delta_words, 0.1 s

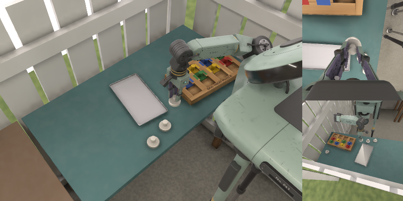R 105 886 745, -1 100 0, 59 1 -81, 21. Base. Camera 996, 0 78 63, 100 0 0

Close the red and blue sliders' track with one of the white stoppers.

R right 40 down 4 away 40 tipaway 0 close 6 B500500500
